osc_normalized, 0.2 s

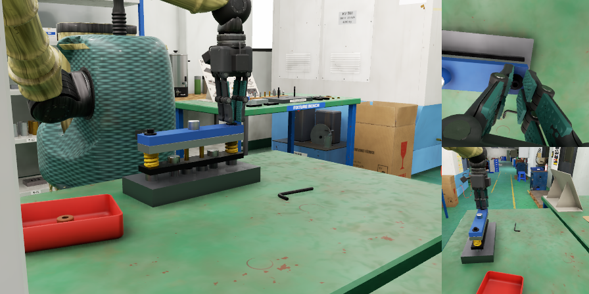R 575 33 1002, 1 0 -100, 13 99 0, 17. Base. Camera 1378 -571 1125, -80 57 -19, 58 81 0

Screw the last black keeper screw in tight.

[0.003, -0.005, 0.003, -0.008, 0.007, 0.644, 0.70, 0.000, 0.000, 0.000]
